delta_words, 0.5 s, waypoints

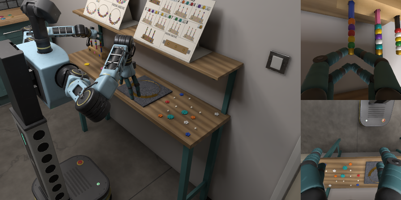R -104 635 967, 0 100 0, -66 0 75, 112, tips 19 -66 131, 19 66 131, -19 66 131, -19 -66 131. L -371 733 1835, 44 48 76, -86 0 50, 8, tips 18 13 130, 19 -12 131, -19 -6 128, -19 7 128. Base. Camera 1706, 0 58 81, 100 -1 0

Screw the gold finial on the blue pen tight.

R right 1 away 1 tipaway 0m500500500r500500500 L down 1 cw 34 close 8t500495499i500508498m500502500r500498500 B500500500
